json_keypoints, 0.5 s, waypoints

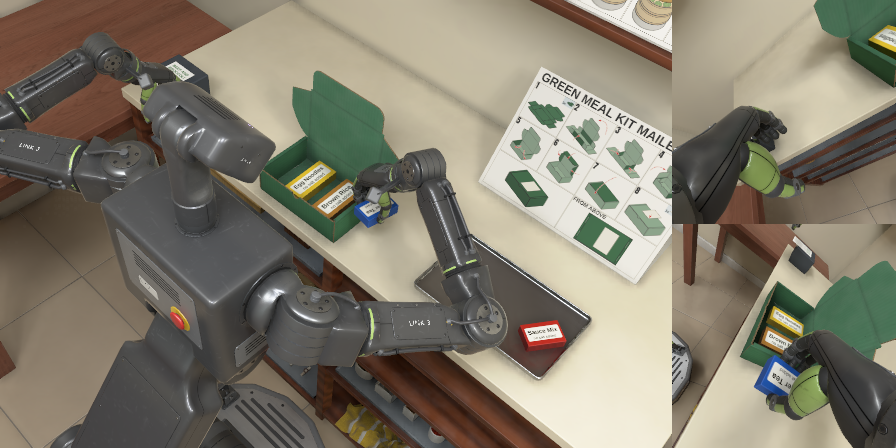R 419 -32 968, 0 0 -100, 12 99 0, 44, tips 16 17 124, 21 75 125, 4 75 125, -12 75 122, -28 71 109. L 279 477 1001, 0 -1 -100, -100 -5 0, 70, tips 15 -4 125, 21 -89 125, 4 -89 125, -13 -89 122, -27 -88 110. Base. Camera -383 -637 2084, 49 43 -76, 70 -72 5
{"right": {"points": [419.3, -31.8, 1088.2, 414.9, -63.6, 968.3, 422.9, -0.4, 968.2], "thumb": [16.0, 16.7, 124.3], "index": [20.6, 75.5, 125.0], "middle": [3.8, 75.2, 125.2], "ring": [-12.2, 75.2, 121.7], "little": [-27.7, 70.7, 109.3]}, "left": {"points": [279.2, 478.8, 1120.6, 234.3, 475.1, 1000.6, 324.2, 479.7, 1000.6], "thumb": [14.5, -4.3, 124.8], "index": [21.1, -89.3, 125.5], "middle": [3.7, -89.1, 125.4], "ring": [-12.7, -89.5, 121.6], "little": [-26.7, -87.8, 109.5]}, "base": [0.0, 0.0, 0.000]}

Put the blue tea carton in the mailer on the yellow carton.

{"right": {"points": [424.7, 87.2, 1085.3, 421.5, 62.7, 965.2, 427.4, 112.2, 965.3], "thumb": [15.0, 42.7, 118.3], "index": [20.2, 61.0, 122.1], "middle": [4.2, 65.9, 123.0], "ring": [-12.2, 71.2, 120.7], "little": [-27.6, 70.5, 109.3]}, "left": {"points": [279.1, 479.2, 1120.4, 234.2, 475.2, 1000.4, 324.1, 479.7, 1000.4], "thumb": [14.6, -4.2, 124.8], "index": [21.1, -89.5, 125.5], "middle": [3.8, -88.9, 125.5], "ring": [-12.7, -89.6, 121.6], "little": [-27.7, -91.4, 108.2]}, "base": [0.3, -0.6, 0.000]}
